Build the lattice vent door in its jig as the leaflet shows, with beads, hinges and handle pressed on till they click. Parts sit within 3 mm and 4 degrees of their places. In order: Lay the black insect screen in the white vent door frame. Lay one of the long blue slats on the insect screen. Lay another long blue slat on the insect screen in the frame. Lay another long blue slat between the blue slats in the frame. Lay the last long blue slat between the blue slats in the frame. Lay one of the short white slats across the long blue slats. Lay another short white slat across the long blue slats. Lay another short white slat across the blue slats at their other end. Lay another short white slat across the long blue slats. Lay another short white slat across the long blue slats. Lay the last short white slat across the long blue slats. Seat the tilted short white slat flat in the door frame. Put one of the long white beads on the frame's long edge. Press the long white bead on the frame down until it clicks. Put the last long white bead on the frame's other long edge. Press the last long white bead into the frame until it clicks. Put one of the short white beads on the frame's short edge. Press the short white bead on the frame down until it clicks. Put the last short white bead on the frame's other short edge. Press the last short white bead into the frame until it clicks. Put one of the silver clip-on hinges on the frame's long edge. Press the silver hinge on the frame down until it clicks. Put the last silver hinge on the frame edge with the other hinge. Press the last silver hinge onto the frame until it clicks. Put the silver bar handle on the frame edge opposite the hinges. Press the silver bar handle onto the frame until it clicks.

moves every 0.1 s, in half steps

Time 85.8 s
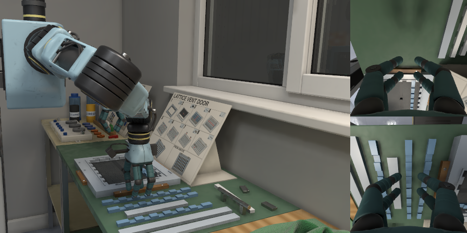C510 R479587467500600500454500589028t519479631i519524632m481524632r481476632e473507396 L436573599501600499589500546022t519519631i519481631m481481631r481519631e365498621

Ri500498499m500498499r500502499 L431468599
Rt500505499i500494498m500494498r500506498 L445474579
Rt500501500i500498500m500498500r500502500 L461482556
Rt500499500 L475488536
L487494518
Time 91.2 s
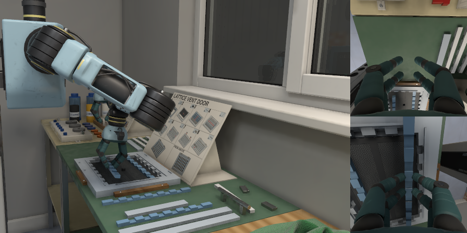C510 R449588521485598491410483459011t519487631i519514631m481514631r481487631e489530456 L424567617500600500589500546022t519519631i519481631m481481631r481519631e349496617

R491520514
R496512505
R498504499502500501500
R500502497
hold
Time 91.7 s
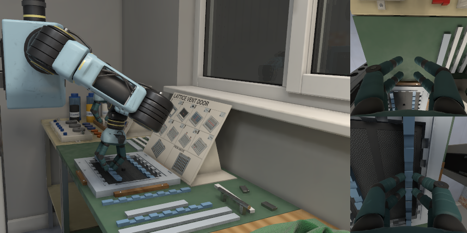C510 R448591523485598491413483454011t519487631i519514631m481514631r481487631e488531458 L424567616500600500589500546022t519519631i519481631m481481631r481519631e349496617

hold
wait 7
R500502497
R500506497
R500508497503500500500
R498506499
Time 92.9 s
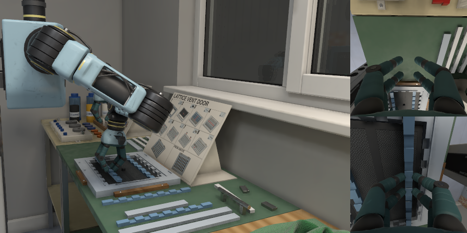C510 R448592523485598491413483454011t519487631i519514631m481514631r481487631e488531458 L424567617500600500589500546022t519519631i519481631m481481631r481519631e349496617

R497504500
R497504500502500501500
R500504500
R504502498
R503502497504500495500
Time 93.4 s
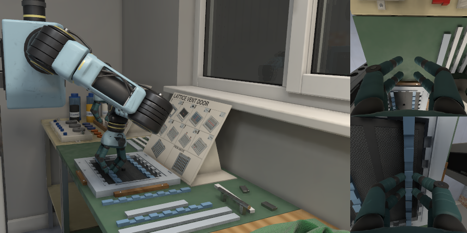C510 R448593523484598493413483454011t519487631i519514631m481514631r481487631e487531458 L424567617500600500589500546022t519519631i519481631m481481631r481519631e349496617

R498504496506500489500
R495508496510500482500e503496503
R494510495512500476500
R494508495511500478500
R495504496
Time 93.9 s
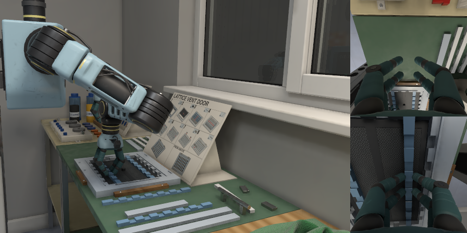C510 R448595523496600499412496453011t519487630i519514631m481514631r481487631e488531458 L424567617500600499589500546022t519519631i519481631m481481631r481519631e349496617

R497502497504500495500
hold
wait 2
Rt500505498i500492497m500492497r500508497
Rt500501500i500501500m500499500r500501500
Rt500498500i500502500m500502500r500498500
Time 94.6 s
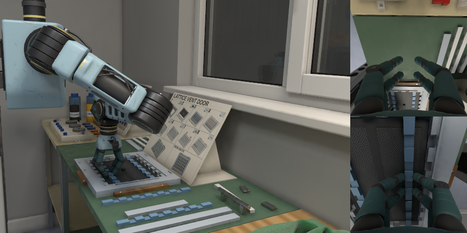C510 R448595523500600501412500453013t519486631i519515631m481515631r481486631e488531457 L424567617500600500589500546022t519519631i519481631m481481631r481519631e349496617

Rt500496500i500504500m500504500r500496500
hold
hold
hold
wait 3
R500486497
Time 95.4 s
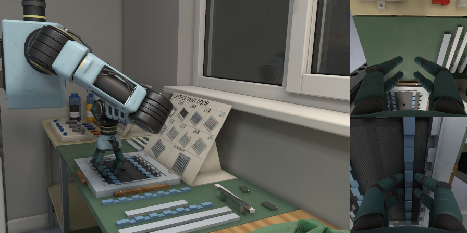C510 R448595523500600501412500453019t519483631i519518631m481518631r481482631e488531457 L424567617500600500589500546022t519519631i519481631m481481631r481519631e349496617

R501472496500502500500
R508460491500508500500t500499500r500499500
R518458484500518500500
R540470471500538500500t500499500m500501500
R561486457500556500500t500499500
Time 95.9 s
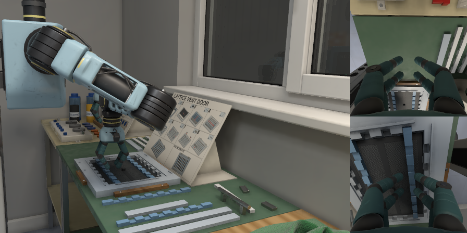C510 R453587520500600501405500468021t519482631i519519631m481519631r481481631e490528454 L424567617500600499589500546022t519519631i519481631m481481631r481519631e349496617

R579496446499572502500
R590498439497582500500
R595500436497588500500
R596500434498588499500
R595500433498588499500
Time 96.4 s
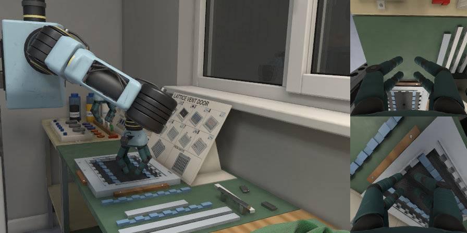C510 R474587506499600501405499532021t519481631i519519631m481519631r481481631e490525433 L424567617500600499589500546022t519519631i519481631m481481631r481519631e349496617

R595500433498588499500
R593498435498586499500
R591498438498584499500
R579498446500572500500
R563500456500560500500
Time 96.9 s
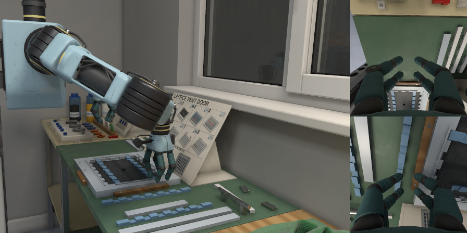C510 R493587494499600500440499580021t519481631i519519631m481519631r481481631e486520418 L424567616500600499589500546022t519519631i519481631m481481631r481519631e349496617

R544500469498542499500
R528500479500526497500
R513502490500512497500
R504504495
R500502497500502500500
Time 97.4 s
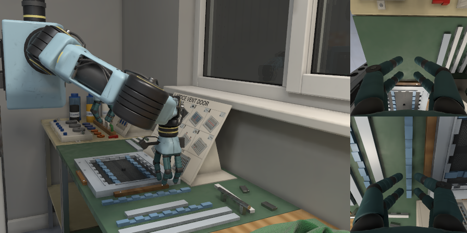C510 R499587490500600500458500591021t519481631i519519631m481519631r481481631e485519415 L424567616500600500589500546022t519519631i519481631m481481631r481519631e349496617

hold
R498500499
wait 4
R498516499
R498532499
R498544499
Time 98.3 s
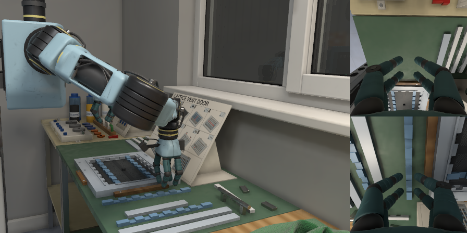C510 R499589490500600500459500591021t519481631i519519631m481519631r481481631e485520416 L424567616500600500589500546022t519519631i519481631m481481631r481519631e349496617

R497544500
R498536499
R498526499
R498516499
hold
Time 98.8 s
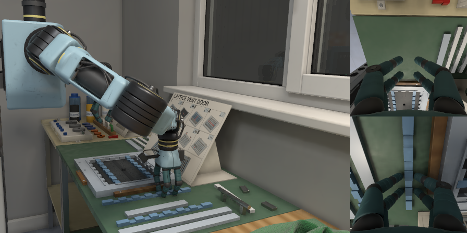C510 R499597490500600500459500591021t519481631i519519631m481519631r481481631e484523417 L424567616500600500589500546022t519519631i519481631m481481631r481519631e349496617

hold
hold
Rt500504500i500496500m500496500r500504500
hold
Rt500504500
Rt500504500i500496500m500496500r500505500
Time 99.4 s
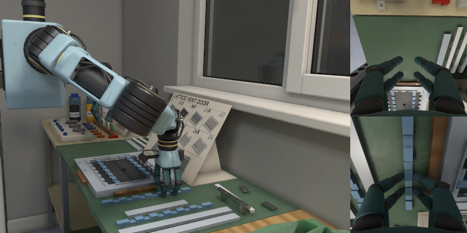C510 R499598490500600500459500591015t519485631i519515631m481516631r481484631e484523417 L424567616500600500589500546022t519519631i519481631m481481631r481519631e349496617

Rt500504500m500496500
Rt500499500i500501500m500496500r500505500
Rt500502499i500496499m500496499r500503499
Rt500506497i500490496m500490496r500509496
Rt500510496i500484493m500485493r500515493
Rt500510496i500484493m500485493r500516493
Ri500485494r500515494
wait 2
R498490499
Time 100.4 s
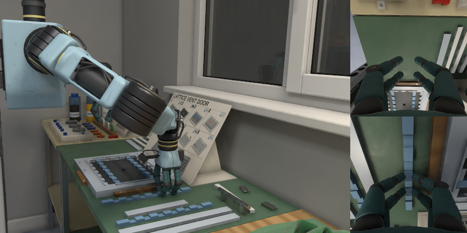C510 R499598490500600500459500591011t519487630i519514630m481514630r481487630e484523417 L424567616500600500589500546022t519519631i519481631m481481631r481519631e349496617

R497474497e505484497
R488454498501506498500
R474446497501518498500
R449452499503536497500
R425466503504552495500
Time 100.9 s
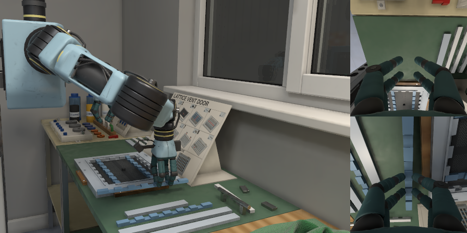C510 R495589490502600501468499595011t519486630i519513630m481514630r481487630e484520415 L424567616500600500589500546022t519519631i519481631m481481631r481519631e349496617

R404482509505568497500
R395492517507576495500
R392498530508582496500
R397498542511584496500
R415498565513584497500
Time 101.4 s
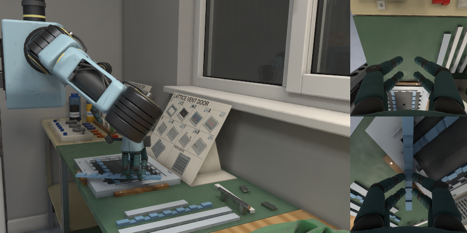C510 R475587494507600504519495598011t519486630i519513630m481514630r481487630e482528418 L424567616500600500589500546022t519519631i519481631m481481631r481519631e349496617

R438498584513582497500
R469498597513582497500e492566603
R497500601514578499500e491552599
R515504588514568499500
R522510570513556497500
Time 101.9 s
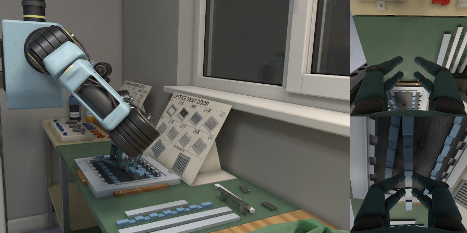C510 R465587514512599507574487566011t519486630i519513630m481513630r481487630e479542439 L424567617500600500589500546022t519519631i519481631m481481631r481519631e349496617

R523516548510540498500
R520520529507524498500
R513518513506512499500
R507512504
R503506500
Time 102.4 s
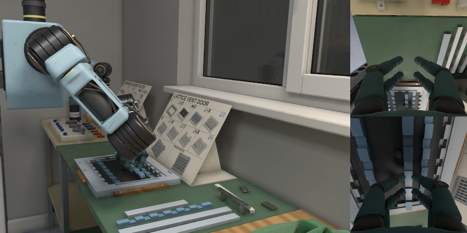C510 R470591523515599509588483545011t519486630i519513630m481514630r481487630e477544444 L424567617500600500589500546022t519519631i519481631m481481631r481519631e349496617

hold
hold
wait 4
R500502497
R500506497
R500510497
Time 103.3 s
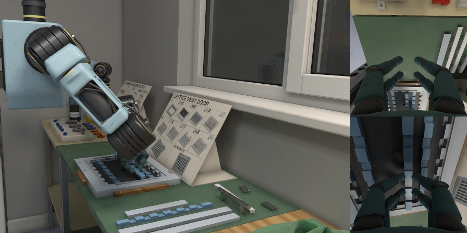C510 R470591523515598509587483545011t519486630i519513630m481514630r481487630e477545443 L424567617500600500589500546022t519519631i519481631m481481631r481519631e349496617

R501508496
hold
R498502496498500499500
R497502497
R497502497
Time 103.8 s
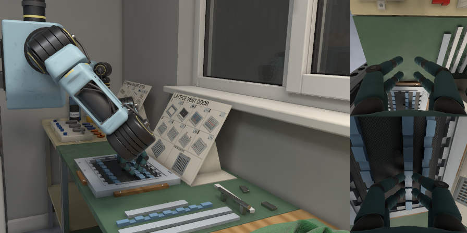C510 R470593523515598508587483545011t519486630i519513630m481513630r481487630e477545443 L424567617500600500589500546022t519519631i519481631m481481631r481519631e349496617

R497504497499500502500
R498506499495500509500
R503508500492500516500
R504510501488500524500
R504508501489500522500
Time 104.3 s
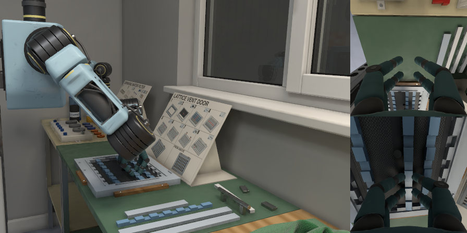C510 R470595523507600504589492546011t519487630i519514630m481513630r481487630e477545445 L424567617500600500589500546022t519519631i519481631m481481631r481519631e349496617

R503504500493500515500
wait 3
Rt500505499i500491497m500491497r500509497
Rt500501500i500498500m500499500r500502500
Rt500498500i500502500m500502500r500498500
Rt500497500i500503500m500503500r500497500
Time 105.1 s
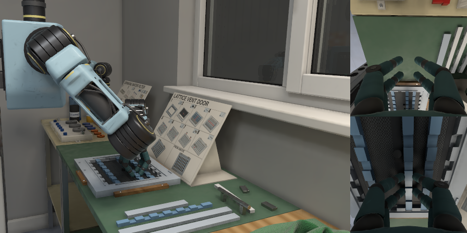C510 R470595523500600500589500546014t519485631i519515631m481515631r481485631e477545447 L424567617500600500589500546022t519519631i519481631m481481631r481519631e349496617

hold
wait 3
R500486497r500499500
R501472496
R502460486500492500500i500501500m500501500r500498500
R506458468500482500500t500499500i500502500
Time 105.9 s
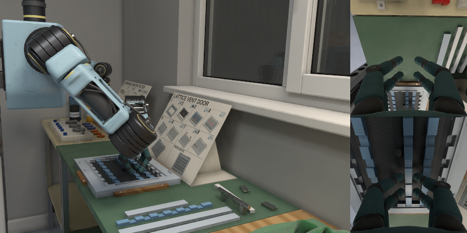C510 R470591523500600500588500547018t519483631i519517631m481517631r481483631e478544446 L424567617500600499589500546022t519519631i519481631m481481631r481519631e349496617

R511470436500464500500t500498500m500502500
R520486407500446500500
R524496380499430502500r500499500e515444382
R529498365499420502500e506428367
R530498358497416500500e494414360
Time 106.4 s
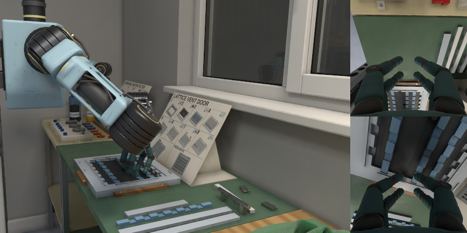C510 R474587505500600501566499575021t519481631i519519631m481519631r481482631e481534425 L424567616500600499589500546022t519519631i519481631m481481631r481519631e349496617

R529500355497414500500
R529500355497414500500
R529498355499414502500
R528498357499414502500
R529498362500418500500
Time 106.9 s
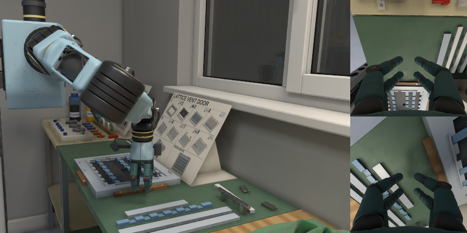C510 R482587470500600501497499600021t519481631i519519631m481519631r481481631e473510397 L424567616500600499589500546022t519519631i519481631m481481631r481519631e349496617

R524498380498428499500
R519498402498442499500
R512498432497460500500
R507500457499474502500
R504502477
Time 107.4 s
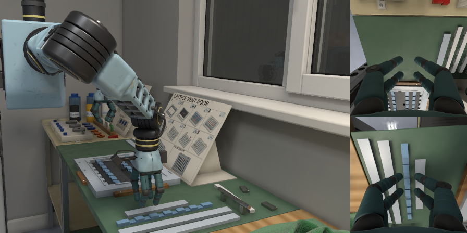C510 R487587450500600500457500590021t519481631i519519631m481519631r481481631e463493388 L424567616500600500589500546022t519519631i519481631m481481631r481519631e349496617

R501504490500494500500
R500504497
hold
hold
hold
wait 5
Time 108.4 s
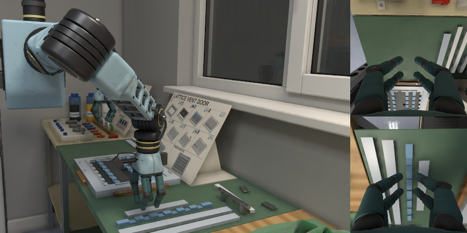C510 R487588448500600500454500589021t519481631i519519631m481519631r481481631e463493388 L424567616500600500589500546022t519519631i519481631m481481631r481519631e349496617

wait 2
R497514500
R497530500
R497542500
R498544499
R498538499
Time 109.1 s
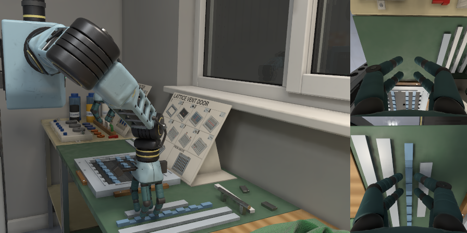C510 R487594449500600500454500589021t519481631i519519631m481519631r481481631e464497389 L424567616500600500589500546022t519519631i519481631m481481631r481519631e349496617

R498528499
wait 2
Rr500500501
Rt500500501m500500501
Rt500501500i500497500m500497500r500503500
Rt500504500i500496500m500496500r500504500
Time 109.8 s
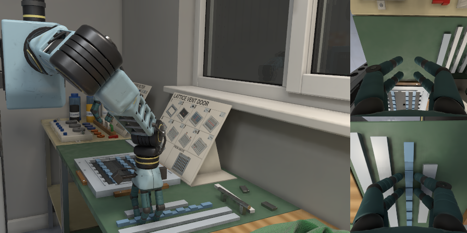C510 R487597449500600500454500589021t519481631i519518631m481519631r481481631e465499390 L424567616500600500589500546022t519519631i519481631m481481631r481519631e349496617

R498502499500500500500t500505500m500495500r500505500
Ri500496500m500496500
Rt500504500i500496500m500496500r500504500
Rt500499500i500501500m500501500r500502500
Rt500504498i500495498m500494498r500506498
Rt500508497i500489495m500488495r500512495
Rt500511496i500484493m500483493r500516493
hold
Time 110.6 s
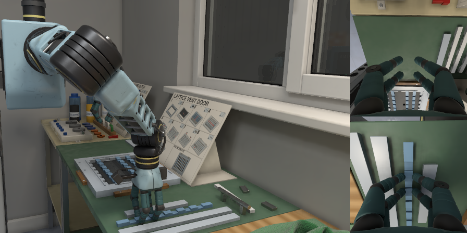C510 R487598449500600500454500589011t519487630i519514630m481514630r481486630e465499390 L424567616500600500589500546022t519519631i519481631m481481631r481519631e349496617

Rm500485494
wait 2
R498488499
R499472502
R495454512500492500500
R490444528499482502500
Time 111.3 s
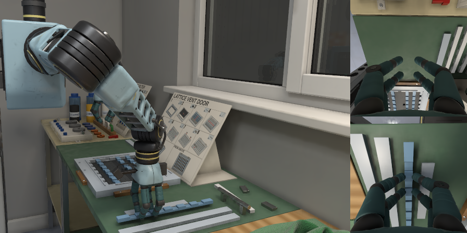C510 R487593449500600500453500588011t519487630i519514630m481514630r481486630e465497389 L424567616500600500589500546022t519519631i519481631m481481631r481519631e349496617

R480436556497464503500
R469436584498446506500
R460452610498428509500
R456472625499420510500e571604574
R453486632499414510500
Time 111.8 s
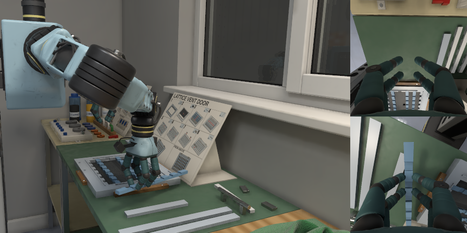C510 R480582468496600498421498561011t519487630i519514630m481513630r481486630e473509396 L424567616500600500589500546022t519519631i519481631m481481631r481519631e349496617

R451494634501414511500
R451496634501414511500
R453498632504416511500
R454506631505416512500
R453516625507418514500
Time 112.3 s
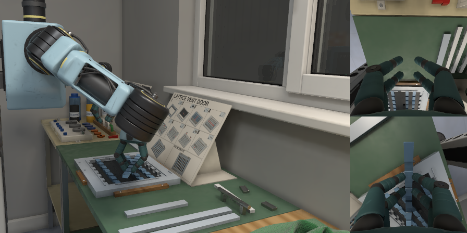C510 R469581499489599493401489498011t519487630i519514630m481513630r481486630e486529427 L424567616500600500589500546022t519519631i519481631m481481631r481519631e349496617

R459528609505430512500
R466538588507444511500
R477538562508460506500
R485532537506476505500
R492522516504488501500
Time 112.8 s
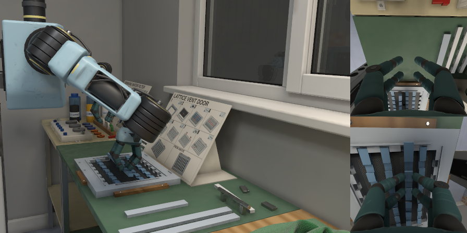C510 R462589518485598490412482457011t519487630i519514630m481513630r481486630e486534448 L424567617500600500589500546022t519519631i519481631m481481631r481519631e349496617

R496514505
hold
R500502497
hold
R500500497
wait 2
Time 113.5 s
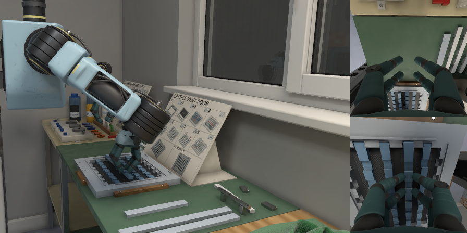C510 R462591519485599491412483455011t519487630i519514630m481513630r481486630e486535449 L424567617500600500589500546022t519519631i519481631m481481631r481519631e349496617

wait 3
R500500497
hold
hold
R500502497
R501506496
R500508497
R498506499
R499504502502498501500
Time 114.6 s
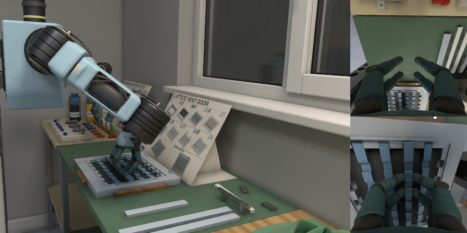C510 R462592519485599491412483455011t519487630i519514630m481513630r481486630e486535449 L424567617500600500589500546022t519519631i519481631m481481631r481519631e349496617

R499504502
R500504500502500501500
R501502498
R503502497504500495500
R498506496506500489500
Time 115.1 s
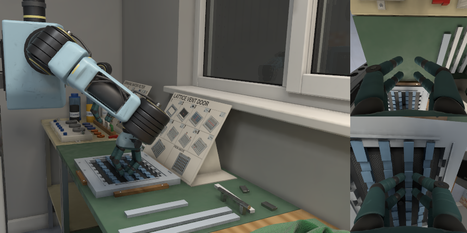C510 R462593519485599492413483454011t519487630i519514630m481513630r481487630e485536448 L424567617500600500589500546022t519519631i519481631m481481631r481519631e349496617

R497508495510500482500
R494510495512500476500
R494508495512500479500
R495504496509500486500
hold
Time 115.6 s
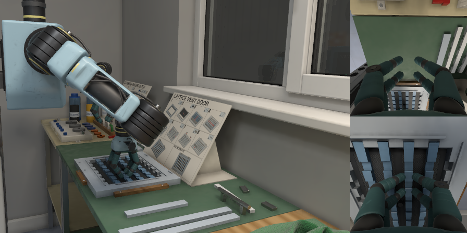C510 R461595519499600500411499453011t519487630i519514630m481514630r481487630e485536446 L424567617500600499589500546022t519519631i519481631m481481631r481519631e349496617

hold
hold
Rt500506498i500488496m500488496r500511496
Rt500502500i500496499m500496499r500504499
Rt500499500i500501500m500501500r500499500
Rt500497500i500503500m500503500r500497500
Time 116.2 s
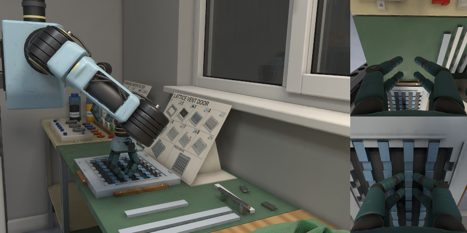C510 R461595519500600500411500454014t519485631i519515631m481515631r481485631e485536446 L424567617500600500589500546022t519519631i519481631m481481631r481519631e349496617

hold
hold
Rt500498500m500502500r500498500
Rt500498500i500501500
Ri500502500m500502500r500498500
Rt500499500
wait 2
R500486497t500499500 L512504505
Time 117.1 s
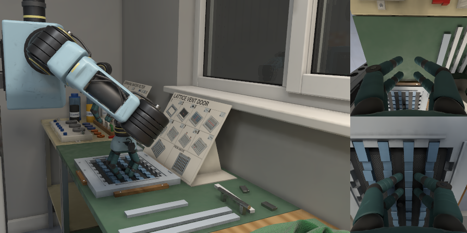C510 R461595519500600500411500453021t519482631i519519631m481519631r481481631e485536446 L424567617500600500589500546022t519519631i519481631m481481631r481519631e349496617

R501472496 L527510515
R507458485500502500500 L556522533
R519452471500504500500 L583534548e591506529
R537454443500510500500 L607544563e619508526
R556462414500514500500 L622548573e634510518
